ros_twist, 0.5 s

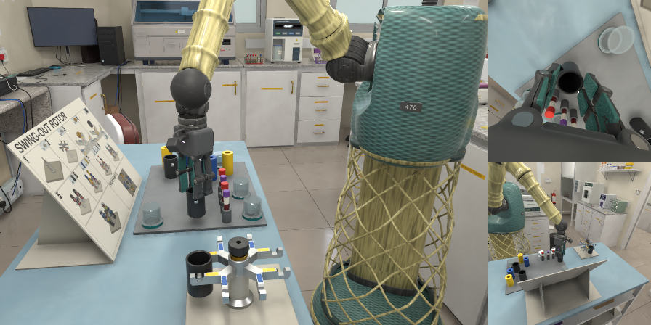R 726 -433 103, 0 0 -100, -33 -94 0, 42. Camera 1387 5 475, -84 -40 -37, -43 90 1

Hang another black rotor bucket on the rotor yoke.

twist: {linear: {x: 0.079, y: 0.126, z: 0.136}, angular: {x: 0.00, y: 0.00, z: -0.02}}
gripper: {position: 0.032}
